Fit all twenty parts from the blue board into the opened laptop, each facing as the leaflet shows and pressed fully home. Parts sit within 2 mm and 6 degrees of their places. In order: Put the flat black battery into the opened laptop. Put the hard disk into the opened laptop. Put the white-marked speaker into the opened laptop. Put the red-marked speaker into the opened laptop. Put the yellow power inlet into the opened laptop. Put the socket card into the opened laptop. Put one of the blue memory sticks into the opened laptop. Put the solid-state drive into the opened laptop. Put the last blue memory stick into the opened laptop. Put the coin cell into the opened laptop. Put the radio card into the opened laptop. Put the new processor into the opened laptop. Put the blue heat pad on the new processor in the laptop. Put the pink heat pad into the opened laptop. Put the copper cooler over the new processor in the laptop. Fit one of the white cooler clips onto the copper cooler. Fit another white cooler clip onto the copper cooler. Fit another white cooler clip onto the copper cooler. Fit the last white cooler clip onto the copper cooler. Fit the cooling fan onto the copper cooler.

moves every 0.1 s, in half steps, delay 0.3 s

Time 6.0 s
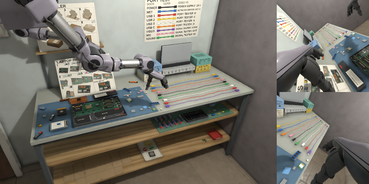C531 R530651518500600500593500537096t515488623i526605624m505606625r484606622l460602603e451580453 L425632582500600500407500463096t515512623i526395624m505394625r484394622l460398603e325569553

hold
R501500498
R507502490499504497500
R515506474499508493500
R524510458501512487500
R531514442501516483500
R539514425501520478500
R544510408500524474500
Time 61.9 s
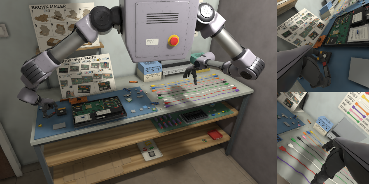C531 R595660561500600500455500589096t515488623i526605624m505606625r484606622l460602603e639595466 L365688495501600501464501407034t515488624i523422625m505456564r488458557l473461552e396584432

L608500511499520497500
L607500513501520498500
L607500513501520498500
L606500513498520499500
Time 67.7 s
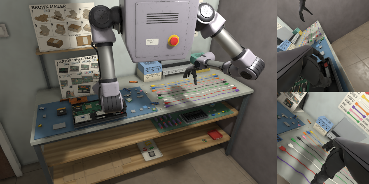C531 R595660561500600500455500589096t515488623i526605624m505606625r484606622l460602603e639595466 L471691507502600499414502449030t515486625i523426626m505457574r489460566l473462559e474620427

L465498490500464500500t500500499i500504499
L463500489502462501500t500496499i499508498m500500498r500500498l500500499
L465500491503462499500t500498500i500501500m500500501r500499500l500501500
L465500491501462498500t500496500m500500501r500500501
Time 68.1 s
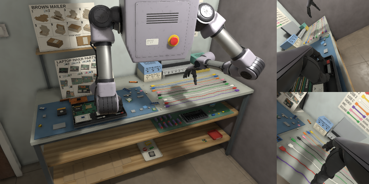C531 R595660561500600500455500589096t515488623i526605624m505606625r484606622l460602603e639595466 L465689506503600499426501432016t515476625i522435626m505456574r489460566l473462559e469617420

L465500491500462500500t500501500m500500501r500500501l500500501
L465500491502462501500t500498500
L465502490502464501500i500499500
L465502490500464500500
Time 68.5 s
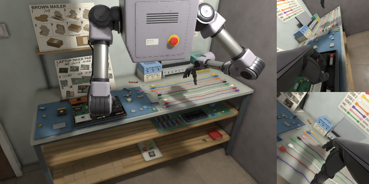C531 R595660561500600500455500589096t515488623i526605624m505606625r484606622l460602603e639595466 L458689504504600500448502414013t515474624i522436626m505456575r489460566l473463559e465613413

L465500491500462500500
L465500490499462502500
L465500490499462502500
L466500492500462500500
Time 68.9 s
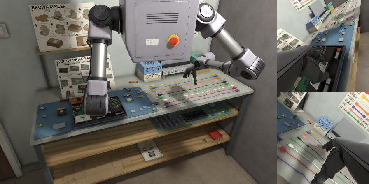C531 R595660561500600500455500589096t515488623i526605624m505606625r484606622l460602603e639595466 L450689502504600502474503404012t515472624i522435626m505456574r489460566l473462560e463609408

L465500491502462501500
L465502491501462503500
L467502490499462502500
L467500490500462500500
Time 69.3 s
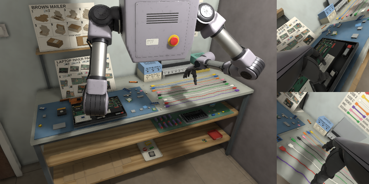C531 R595660561500600500455500589096t515488623i526605624m505606625r484606622l460602603e639595466 L442689500504600503502503400012t515472624i522435626m505456574r489460566l473462560e463607405

L465500490500462500500
L463502491499462502500
L465502491499462502500
L466500492500462500500
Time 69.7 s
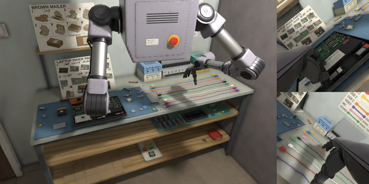C531 R595660561500600500455500589096t515488623i526605624m505606625r484606622l460602603e639595466 L435689498503600504530503405012t515472624i522435626m505456574r489460566l473462560e464606404

L465500491500462500500
L465500491500462500500
L465500491500462500500
L465500491500462500500
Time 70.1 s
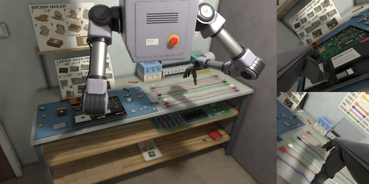C531 R595660561500600500455500589096t515488623i526605624m505606625r484606622l460602603e639595466 L427689496502600504555502417012t515472624i522435626m505456574r489460566l473462560e463606404

L465502491500462500500
L466500492500462500500
L466500492497462501500
L465500491497462501500
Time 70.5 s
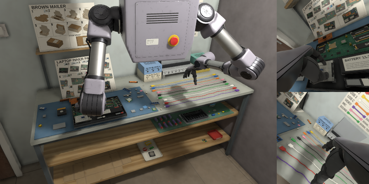C531 R595660561500600500455500589096t515488623i526605624m505606625r484606622l460602603e639595466 L419689494502600505576502435012t515472624i522435626m505456574r489460566l473462560e460607405

L465500491500462500500
L465500491500462500500
L465500491500462500500
L465500491498462499500
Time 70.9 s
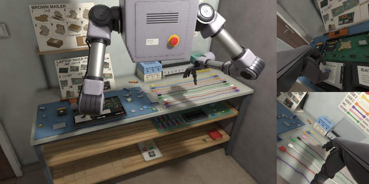C531 R595660561500600500455500589096t515488623i526605624m505606625r484606622l460602603e639595466 L412689492501600505591502459012t515472624i522435626m505456574r489460566l473462560e457609408

L464500493498462499500
L465500491498462499500
L473500493500472500500
L486500496500486500500
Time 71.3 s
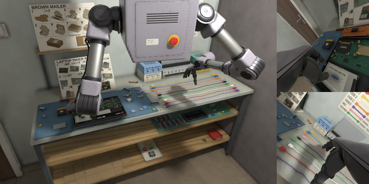C531 R595660561500600500455500589096t515488623i526605624m505606625r484606622l460602603e639595466 L404689491500600505599501486012t515472624i522435626m505456574r489460566l473462560e453611412

hold
hold
L486500496498484499500
L471500492498470499500
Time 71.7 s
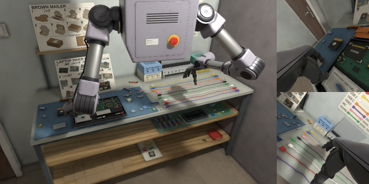C531 R595660561500600500455500589096t515488623i526605624m505606625r484606622l460602603e639595466 L401689490500600505600500500012t515472624i522435626m505456574r489460566l473462560e451612414

L464500493500464500500
L464500493500462500500
L465500491498462499500
L465500491498462499500
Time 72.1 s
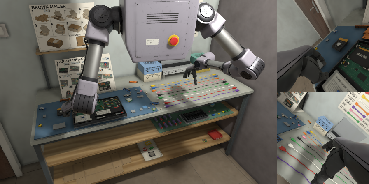C531 R595660561500600500455500589096t515488623i526605624m505606625r484606622l460602603e639595466 L396689488499600504598500517012t515472624i522435626m505456574r489460566l473462560e447613418

L465500491498462499500
L466500492498464499500
L464500493498462499500
L464498493498462499500
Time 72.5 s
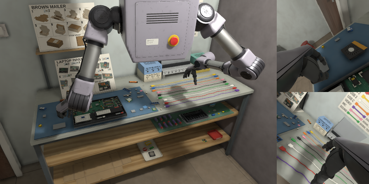C531 R595660561500600500455500589096t515488623i526605624m505606625r484606622l460602603e639595466 L388689486499600504590499544012t515472624i522435626m505456574r489460566l473462560e440615423

L465498491500462500500
L465500490498462499500
L465500491498464499500
L464500493498462499500
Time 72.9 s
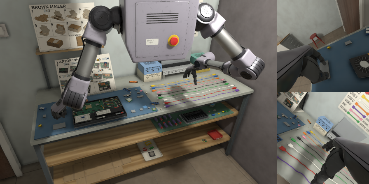C531 R595660561500600500455500589096t515488623i526605624m505606625r484606622l460602603e639595466 L380689485498600503574499568012t515472624i522435626m505456574r489460566l473462560e433615429

L463498491498462499500
L465498491499464497500
L465500491501464498500
L465500491500462500500
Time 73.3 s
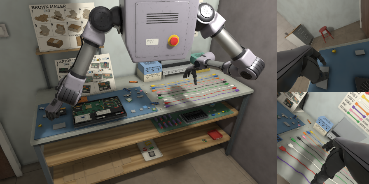C531 R595660561500600500455500589096t515488623i526605624m505606625r484606622l460602603e639595466 L373689483498600502552499586012t515472624i522435626m505456574r489460566l473462560e425613436

L465500491498462499500
L464498493498462499500
L465498491498462499500
L465500491499464497500
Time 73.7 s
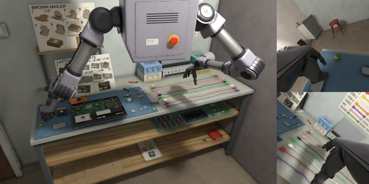C531 R595660561500600500455500589096t515488623i526605624m505606625r484606622l460602603e639595466 L365689481499600502526499597012t515472624i522435626m505456574r489460566l473462560e418611443

L468504493501468498500
L474506495500472500500
L485508496498482499500
L493510497500492500500
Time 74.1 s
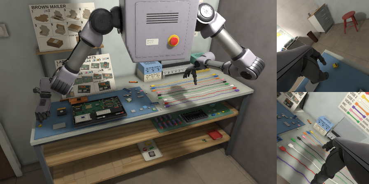C531 R595660561500600500455500589096t515488623i526605624m505606625r484606622l460602603e639595466 L358689479500600501499499600012t515472624i522435626m505456574r489460566l473462560e413609452

hold
hold
hold
hold
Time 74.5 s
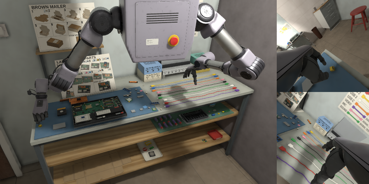C531 R595660561500600500455500589096t515488623i526605624m505606625r484606622l460602603e639595466 L355691478500600501490499600012t515472624i522435626m505456574r489460566l473462560e412609457

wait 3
L496508500
L489514500500498500500
L485522500
L483524499
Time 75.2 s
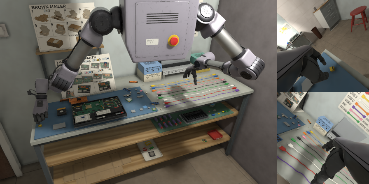C531 R595660561500600500455500589096t515488623i526605624m505606625r484606622l460602603e639595466 L355691478500600501491499600012t515472624i522435626m505456574r489460566l473462560e412609458

L489522500
L498518499
L501512498
L498508499
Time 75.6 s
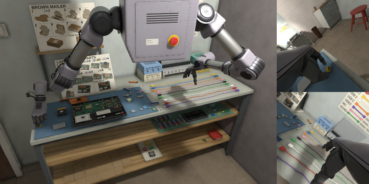C531 R595660561500600500455500589096t515488623i526605624m505606625r484606622l460602603e639595466 L352696478500600501490499599012t515472624i522435626m505456574r489460566l473462560e412609467

hold
hold
Lt500499500i500502500
Lt500496500i500506500
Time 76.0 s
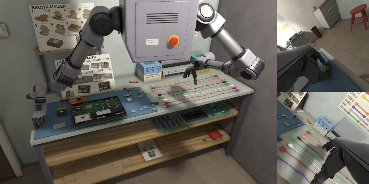C531 R595660561500600500455500589096t515488623i526605624m505606625r484606622l460602603e639595466 L352698478500600501490499599012t515472624i522435626m505456574r489460566l473462560e413609470

hold
L502500501t500496500i499507499
Lt500496500i499507499
Lt500496500
Lt500498499i500502499
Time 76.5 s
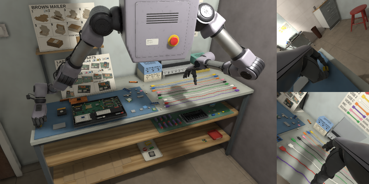C531 R595660561500600500455500589096t515488623i526605624m505606625r484606622l460602603e639595466 L352698478500600501490499599006t515469624i522440626m505456574r489460566l473462560e413609470

Lt501494498i500505498m500500498r500500498l500500498
Lt501492497i499508497m500500497r500500497
Lm500500497r500500497l500500497
Lm500500497r500500497
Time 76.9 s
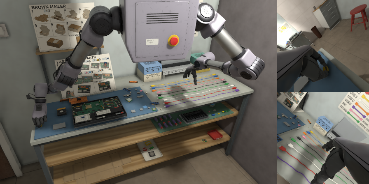C531 R595660561500600500455500589096t515488623i526605624m505606625r484606622l460602603e639595466 L352698478500600501490499599004t515468624i521442626m505456574r489460566l473462560e413609470

Lm500500497r500500497l500500498
Lm500500497r500500497l500500498
hold
L500496500i499508497m500500497r500499497l500500498
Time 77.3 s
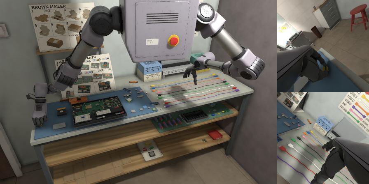C531 R595660561500600500455500589096t515488623i526605624m505606625r484606622l460602603e639595466 L352698478500600501490499599002t514467624i521443625m505456570r489460562l473462557e413609470

L500490500
L498474499t502493498m500500497r500499497l500499498
L498460499
L498460499m500500497r500499498l500499498
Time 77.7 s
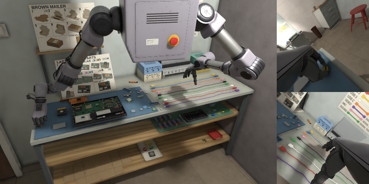C531 R595660561500600500455500589096t515488623i526605624m505606625r484606622l460602603e639595466 L352697478500600501490499599002t514467624i521443625m505456567r488459559l473462554e413609468

L500470500
L502484501
L500494500m500499499r500499500l500499499
hold
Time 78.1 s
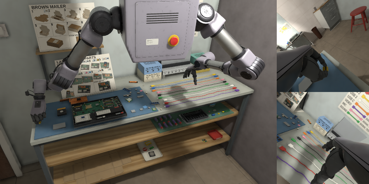C531 R595660560500600500455500589096t515488623i526605624m505606625r484606622l460602603e639595466 L352690478499600501490499599002t515467624i521443625m505456564r488458556l473461552e410608459

hold
L500500500500522500500
L500500500500546500500
L503502499500570500500
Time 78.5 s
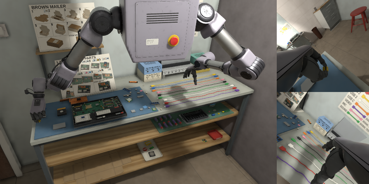C531 R595660561500600500455500589096t515488623i526605624m505606625r484606622l460602603e639595466 L352689478500600501490499599003t515467624i521443625m505455562r488457556l472460551e410607458

L500500500500584500500
L501500498500594500500
L501500498500596500500
L500500500502596501500
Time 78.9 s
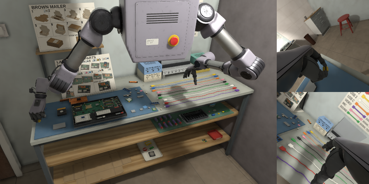C531 R595660561500600500455500589096t515488623i526605624m505606625r484606622l460602603e639595466 L352689478500600501528499596003t515467624i521443625m505455562r488457556l472460551e413608446

L499500502502596501500
L500500500502596501500
L500500500502592501500
L498500499503588499500
